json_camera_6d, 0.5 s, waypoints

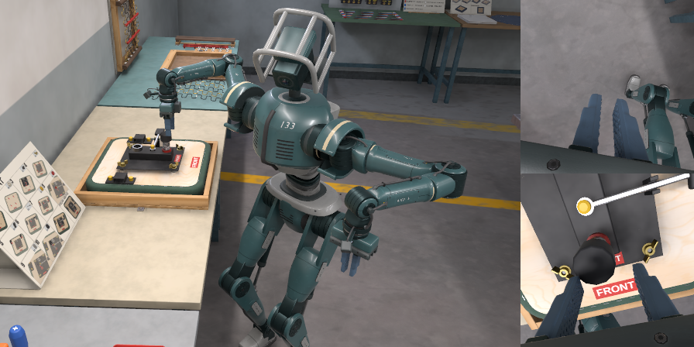R -350 -171 1920, -4 87 50, 5 -49 87, 53. L 230 247 1282, -5 86 51, -78 -35 52, 14. Base. Camera 1030, 4 -87 -50
{"right": {"position": [-0.350, -0.171, 1.920], "rotation": [-0.998, -0.055, 0.023, 0.047, -0.493, 0.868], "gripper": 0.053}, "left": {"position": [0.230, 0.247, 1.282], "rotation": [-0.624, 0.376, -0.685, -0.780, -0.350, 0.519], "gripper": 0.014}, "base": [0.000, 0.000, 0.000]}

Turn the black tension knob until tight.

{"right": {"position": [-0.364, -0.170, 1.910], "rotation": [-0.998, 0.002, -0.070, -0.061, -0.504, 0.862], "gripper": 0.053}, "left": {"position": [0.229, 0.247, 1.282], "rotation": [-0.624, 0.376, -0.685, -0.780, -0.350, 0.519], "gripper": 0.014}, "base": [0.000, 0.000, 0.000]}
